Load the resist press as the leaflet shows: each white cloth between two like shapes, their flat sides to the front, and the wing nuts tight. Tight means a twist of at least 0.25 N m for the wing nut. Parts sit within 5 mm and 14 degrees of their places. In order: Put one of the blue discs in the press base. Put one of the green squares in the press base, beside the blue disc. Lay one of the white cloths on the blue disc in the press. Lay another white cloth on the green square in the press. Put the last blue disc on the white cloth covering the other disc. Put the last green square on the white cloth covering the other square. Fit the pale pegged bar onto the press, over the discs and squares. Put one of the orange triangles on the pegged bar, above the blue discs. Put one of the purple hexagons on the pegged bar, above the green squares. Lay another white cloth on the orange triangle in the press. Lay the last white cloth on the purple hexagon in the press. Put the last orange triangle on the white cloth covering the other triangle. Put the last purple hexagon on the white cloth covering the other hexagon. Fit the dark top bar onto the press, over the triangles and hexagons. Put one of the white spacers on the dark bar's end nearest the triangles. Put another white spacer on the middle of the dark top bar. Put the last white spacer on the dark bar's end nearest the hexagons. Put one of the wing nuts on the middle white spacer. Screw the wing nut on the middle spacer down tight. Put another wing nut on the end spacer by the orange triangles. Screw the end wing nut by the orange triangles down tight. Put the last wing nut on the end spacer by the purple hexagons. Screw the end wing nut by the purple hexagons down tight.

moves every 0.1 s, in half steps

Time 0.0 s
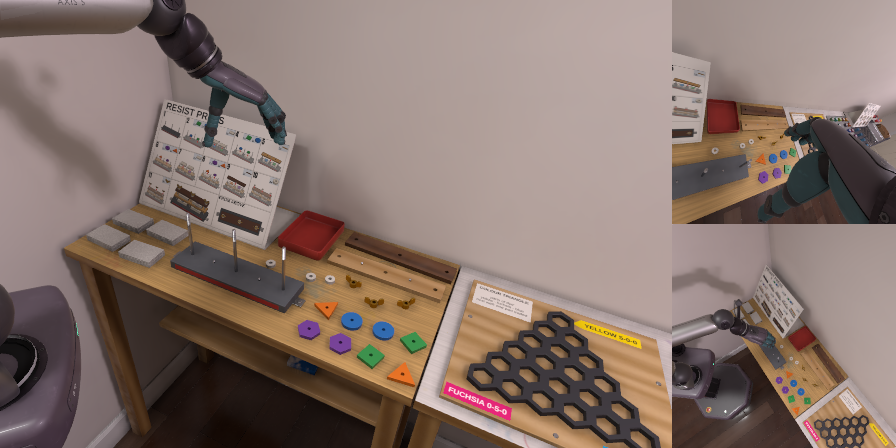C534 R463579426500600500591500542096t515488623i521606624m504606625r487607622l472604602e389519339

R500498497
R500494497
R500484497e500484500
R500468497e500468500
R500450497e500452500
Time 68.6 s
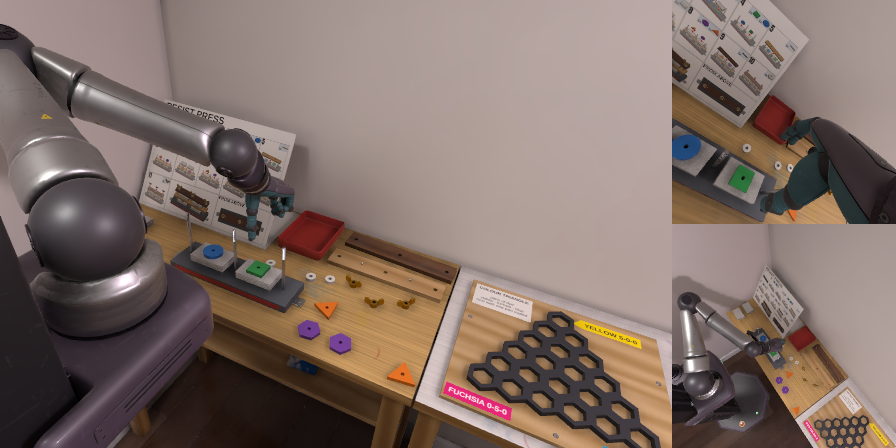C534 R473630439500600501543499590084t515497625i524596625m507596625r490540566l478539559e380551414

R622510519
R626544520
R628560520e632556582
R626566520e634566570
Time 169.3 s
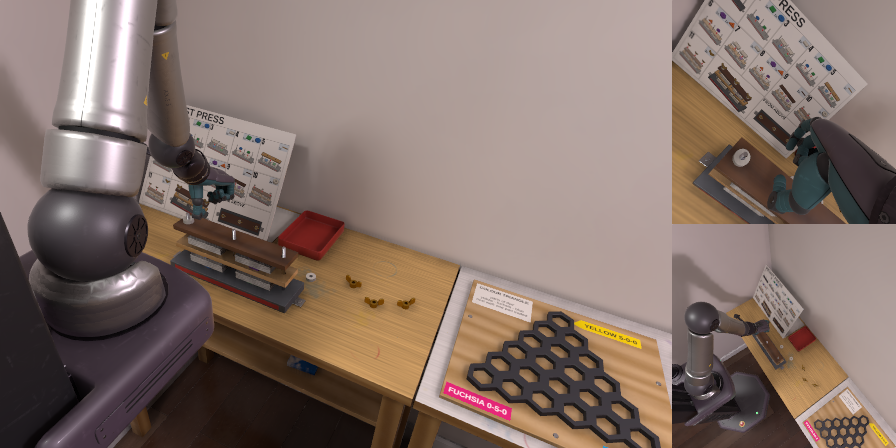C534 R437637456501600501531499595023t517520607i517573607m506543572r490541562l478540557e438503397

R617502481500454502500r500500502
R613504482500452502500r500500502
R610504481500452502500l501500501
R609502483500452500500r500499501
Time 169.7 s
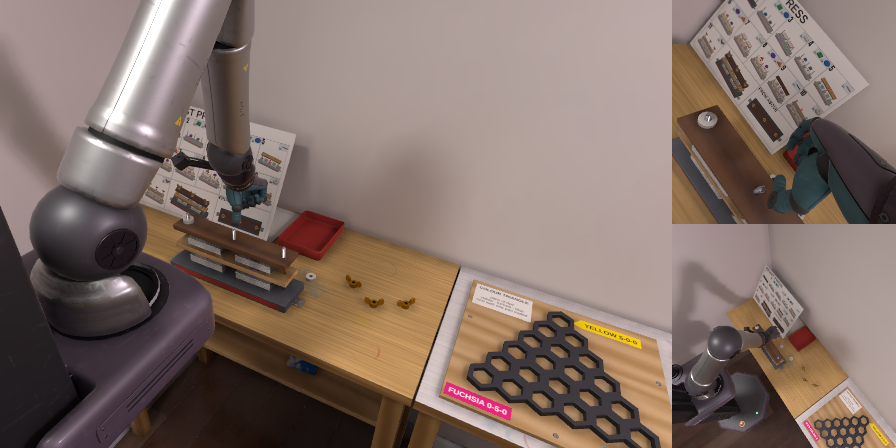C534 R457638453500600500502500600023t516520607i517573607m506544574r490541565l479540559e465506391

R611502483500452500500r500499501l500499501
R617502483502450500500
R625506484502452500500
R635512482502452500500
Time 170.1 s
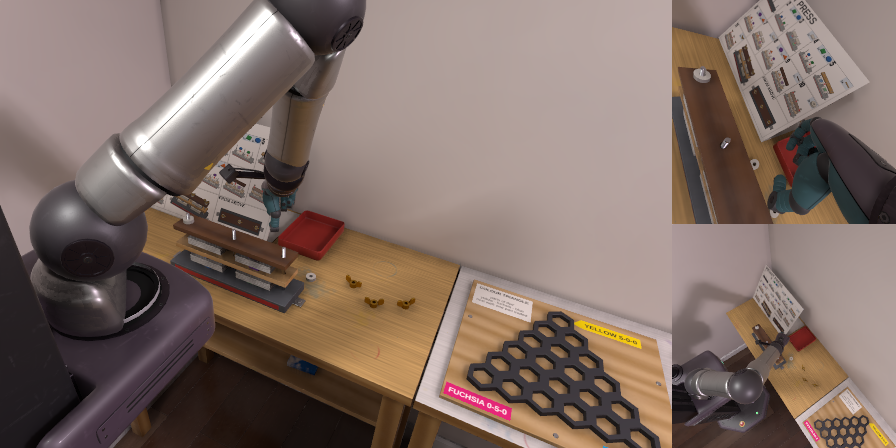C534 R475639451500600500475500597023t516520607i517573607m506544574r490540566l478539560e493517373

R637526482502458500500
R623554482502468502500
R599584485502478502500
R563612490
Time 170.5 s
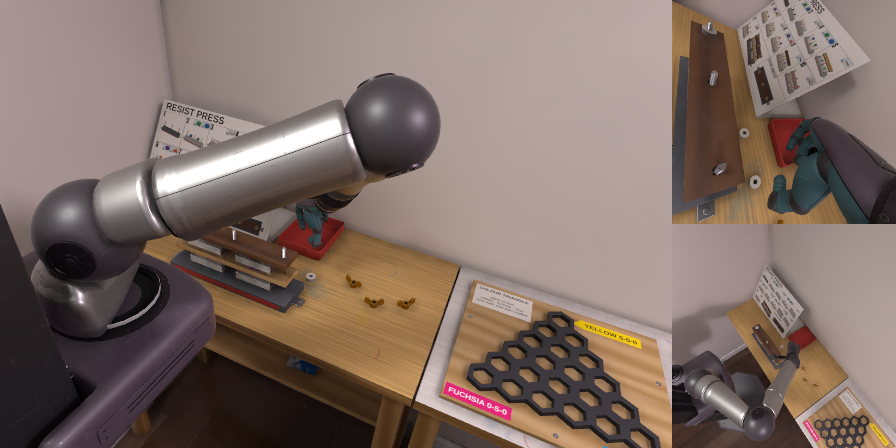C534 R494648448500600501458499591023t516520607i517573607m506544574r490540566l478539560e513541354

R533624494
R511616496
R502592498500500498500
R500558498
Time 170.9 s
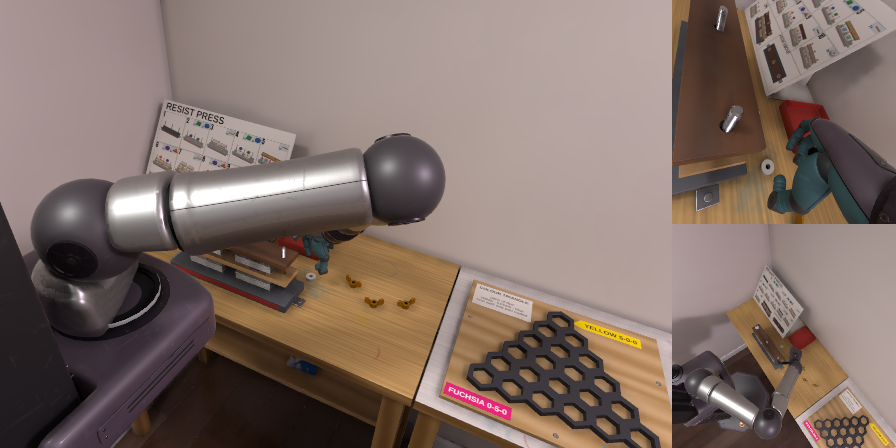C534 R497666448499600501457499590023t516520607i517573607m506544574r490540566l478539560e519557356

R498528498
hold
hold
hold
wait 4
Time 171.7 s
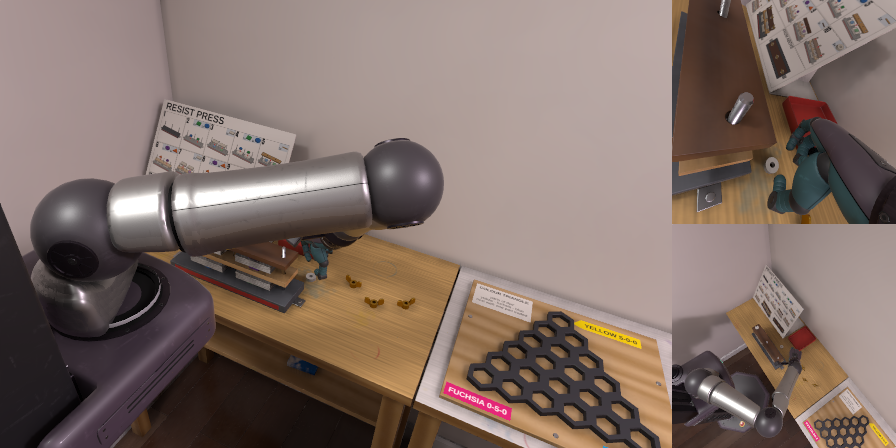C534 R497668448500600501457499590023t516520607i517573607m506544574r490540566l478539560e519559357

R496498501
hold
hold
hold
R500502498
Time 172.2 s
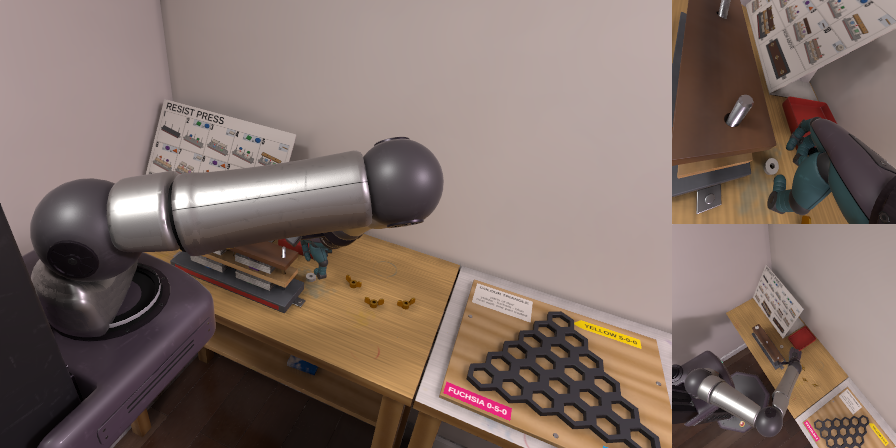C534 R497668448500600501457499590023t516520607i517573607m506544574r490540566l478539560e519559358

R498514498
R496530501
R496540501
R496542501
